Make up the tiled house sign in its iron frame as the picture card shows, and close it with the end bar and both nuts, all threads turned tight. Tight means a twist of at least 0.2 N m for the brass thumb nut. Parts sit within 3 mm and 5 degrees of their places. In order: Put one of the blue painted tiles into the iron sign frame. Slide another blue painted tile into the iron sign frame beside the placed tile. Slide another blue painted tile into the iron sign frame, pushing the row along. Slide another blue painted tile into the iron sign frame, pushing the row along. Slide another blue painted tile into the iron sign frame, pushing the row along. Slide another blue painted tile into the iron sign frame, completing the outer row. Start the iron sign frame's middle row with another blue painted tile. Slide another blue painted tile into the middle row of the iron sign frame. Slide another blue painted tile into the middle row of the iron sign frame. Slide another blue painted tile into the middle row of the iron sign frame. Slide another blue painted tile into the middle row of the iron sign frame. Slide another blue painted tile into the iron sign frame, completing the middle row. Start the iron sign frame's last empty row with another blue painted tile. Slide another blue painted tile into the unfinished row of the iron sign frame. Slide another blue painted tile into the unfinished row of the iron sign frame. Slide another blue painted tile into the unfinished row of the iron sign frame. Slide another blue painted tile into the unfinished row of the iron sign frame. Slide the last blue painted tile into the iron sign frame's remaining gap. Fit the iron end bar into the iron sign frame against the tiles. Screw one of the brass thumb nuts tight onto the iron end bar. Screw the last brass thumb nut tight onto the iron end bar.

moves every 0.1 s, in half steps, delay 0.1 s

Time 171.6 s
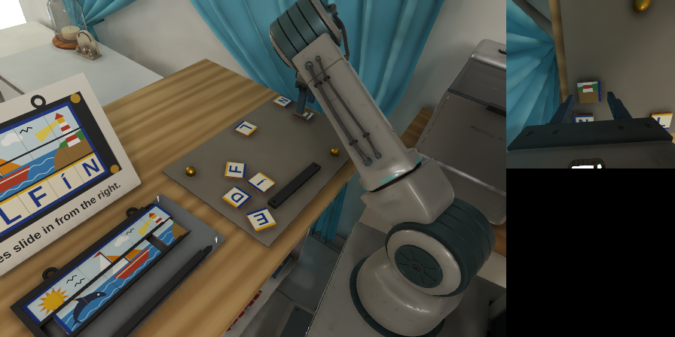C544 R552646469500600500445500416062e527558390

R498530506e494524510
R500530504500502500500
R500524500
R500518500
hold
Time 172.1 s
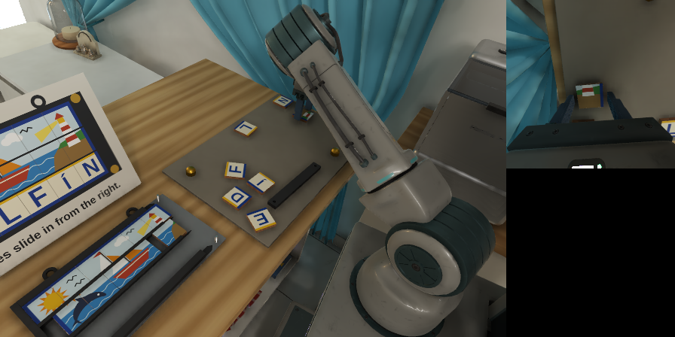C544 R551653469500600500445500417062e526563392

hold
R500500500500500500479
hold
hold
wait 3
R500484500
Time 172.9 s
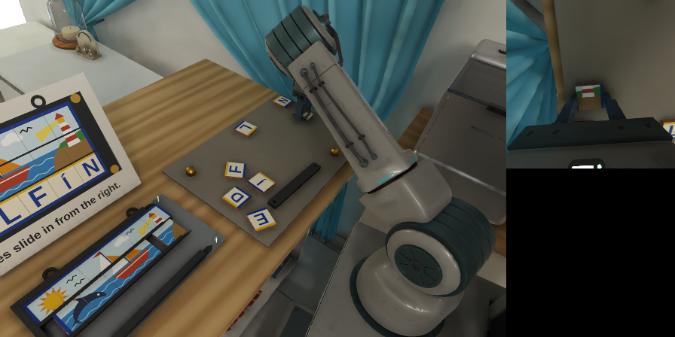C544 R551654469500600500445500417049e526563392

R498468496
R487454482500496500500
R473452461500490500500
R458464441500480500500
R450480426500468500500
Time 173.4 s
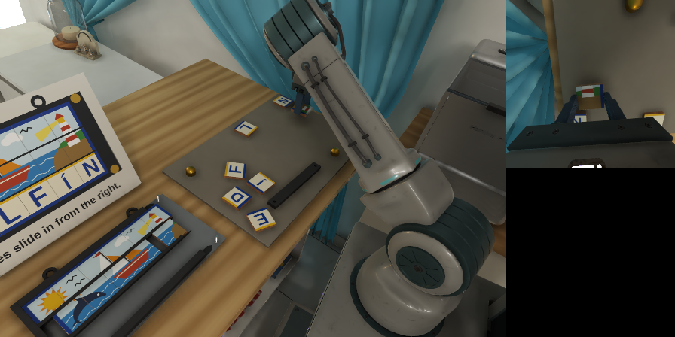C544 R548645464500600500449500414049e525557387

R444494422498450498500
R444498422498436498500e478456435
R444500422498422500500e486454436
R445500420500414500500
R445498420500408500500
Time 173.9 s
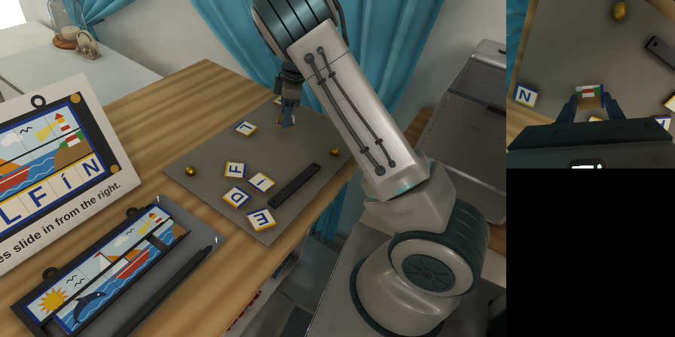C544 R534644444500600500501500400049e519544370

R444498422500408500500
R446500422498408500500
R447500420498406498500
R445500420500406498500
R444500422500406500500
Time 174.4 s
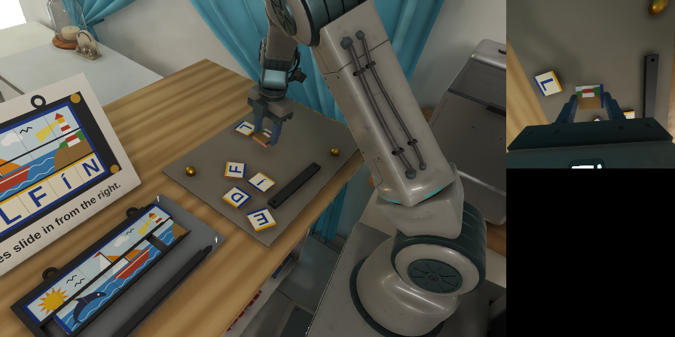C544 R519643423500600500576500435049e522531355

R444500422498408500500
R444498422498408500500
R443500420500406500500
R444502422500406500500
R444504422500410500500e507486470
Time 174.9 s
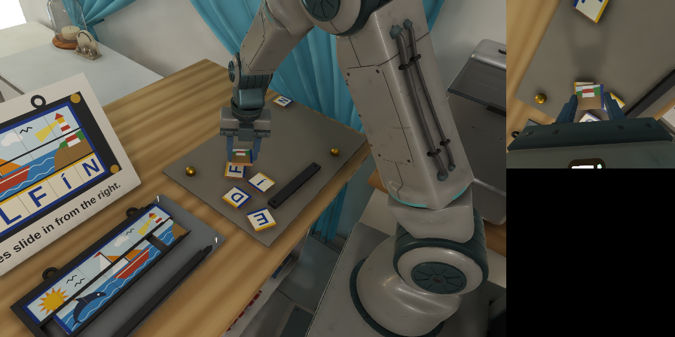C544 R505644402500600501599500515049e528523345

R446506422498414500500
R447512420498426500500
R446516424500438500500
R448520428500454500500
R456518437500468500500
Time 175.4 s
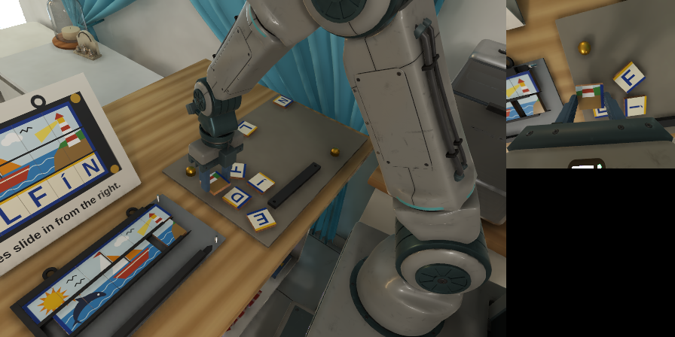C544 R489647380500600500565500576049e527521338

R469514455500482500500
R479508471500492500500
R490504486
hold
hold
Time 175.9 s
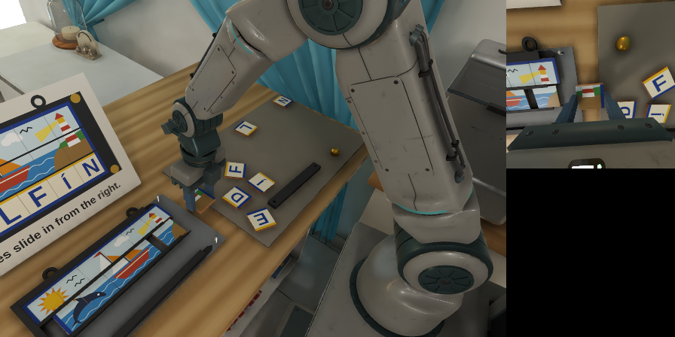C544 R485649373500600500558500581049e525522335

hold
hold
R494508494
R490516486
R485524476
R483524471
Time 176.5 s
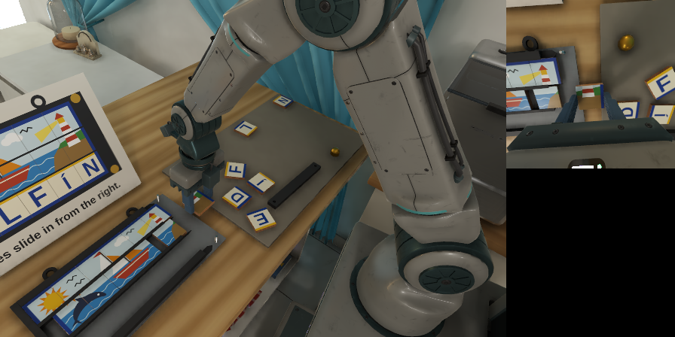C544 R484651372500600500559500581049e523523335

R479518469
R477508469
R475502465
R473502465500500500510
R479502471500500500508
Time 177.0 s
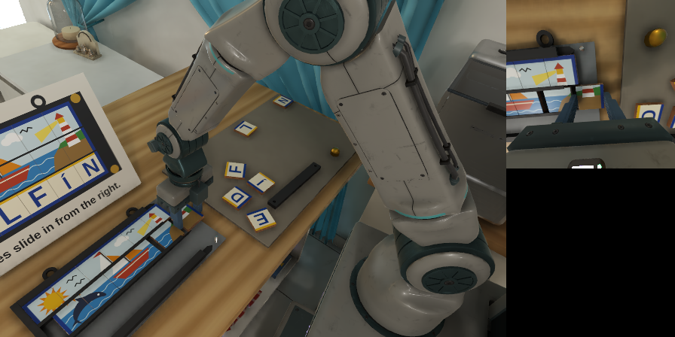C544 R478654364500600500559500581049e519525331

R485502479
R492500490
hold
hold
hold
